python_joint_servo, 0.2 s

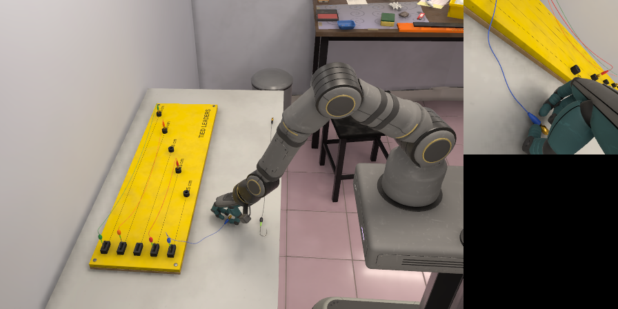R joints -18 48 -15 113 48 -15 -15, 512 -14 -3, -1 -4 -100, 91 -42 1, 7, tips 15 25 90, 15 53 91, 5 36 62. Torso joints 591. Base. Camera 376 853 935, 10 -77 -63, -99 -10 -4
arm.servo_j([-0.313, 0.846, -0.257, 1.967, 0.833, -0.266, -0.259])
arm.gripper.move(0.007)
arm.move_thumb(0.015, 0.025, 0.090)
arm.move_index(0.015, 0.053, 0.091)
arm.move_middle(0.005, 0.036, 0.062)
torso.move(0.591)
base.move(0.000, 0.000, 0.000)

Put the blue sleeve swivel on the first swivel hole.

arm.servo_j([-0.310, 0.853, -0.253, 1.963, 0.830, -0.269, -0.257])
arm.move_index(0.015, 0.054, 0.093)
